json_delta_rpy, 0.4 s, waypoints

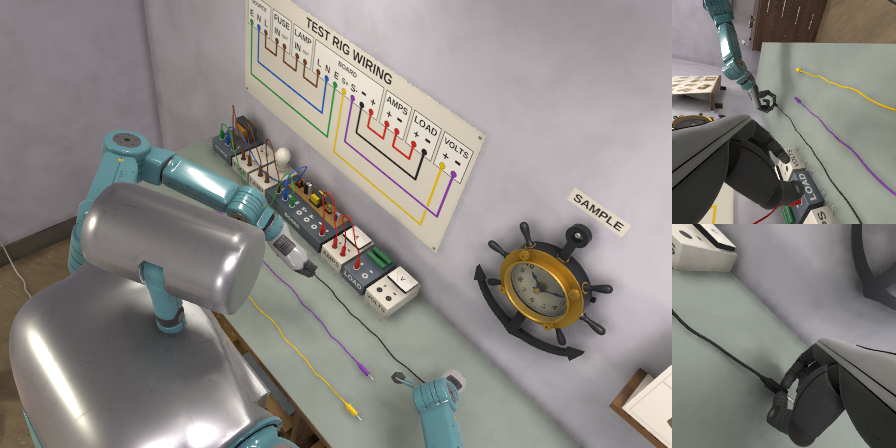R 556 -255 16, 6 1 -100, 100 1 6, 1, tips 18 34 106, 19 56 108, 7 44 64. L 476 156 136, 56 0 -83, 0 100 0, 16, tips 15 -25 124, 15 -69 125, 7 -44 74. Base. Camera -79 -393 1136, 52 44 -73, 75 -65 13

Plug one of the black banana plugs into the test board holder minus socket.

{"right": {"position": {"x": -1.7, "y": 76.2, "z": 121.9}, "rotation": {"roll": 15.8, "pitch": 2.9, "yaw": -0.7}, "grip": 0.00, "thumb": {"thumb_x": 0.1, "thumb_y": 2.2, "thumb_z": -1.4}, "index": {"index_x": 1.0, "index_y": -2.8, "index_z": -1.4}, "middle": {"middle_x": 0.0, "middle_y": 0.2, "middle_z": 0.0}}, "left": {"position": {"x": 0.1, "y": 0.1, "z": -0.2}, "thumb": {"thumb_x": 0.1, "thumb_y": 0.1, "thumb_z": 0.0}, "index": {"index_x": 0.6, "index_y": 0.1, "index_z": -0.3}, "middle": {"middle_x": -0.1, "middle_y": 0.1, "middle_z": 0.7}}}
